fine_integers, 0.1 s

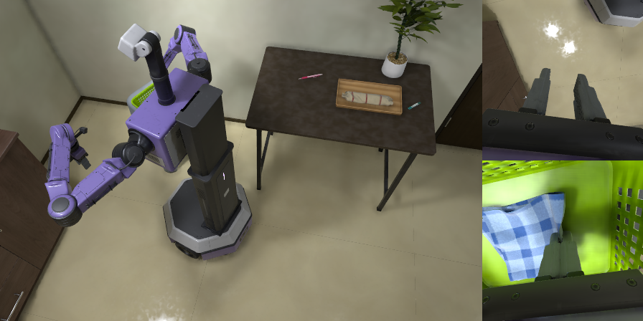R 476 -384 548, 0 0 -100, -21 -98 0, 4. L 349 301 862, 0 0 -100, -100 8 0, 35. Base. Camera -719 689 2186, 30 -46 -84, -87 -49 -4
47614,-38400,54775,-31222,3285,-67,390,34903,30091,86161,21337,-23023,3,3463,0,0,0

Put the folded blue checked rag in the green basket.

47608,-38395,54760,-31229,3289,-63,2190,34904,30096,86163,21337,-23024,3,3463,4,0,2
